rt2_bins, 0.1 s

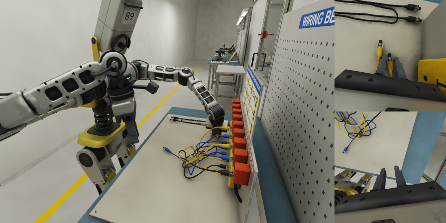R 327 -348 262, 18 7 -98, 42 -91 1, 24. L 551 203 16, 7 55 -84, 99 -12 0, 20. Base. Camera 553 -764 530, -27 88 -38, 95 30 0

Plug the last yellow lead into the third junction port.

0 128 128 128 128 128 128 199 128 128 128 127 127 127 209 128 128 128
